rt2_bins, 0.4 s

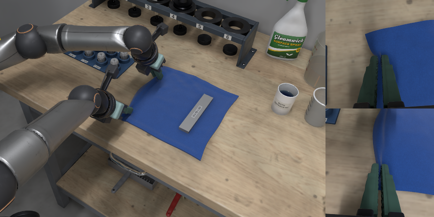R 546 172 17, 46 49 -74, 73 -68 0, 4. L 660 292 17, 33 36 -87, 72 -69 -1, 6. Camera 458 -460 720, 19 65 -74, 97 -24 5

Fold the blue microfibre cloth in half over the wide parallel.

0 130 126 144 128 128 128 243 130 126 144 128 128 128 232
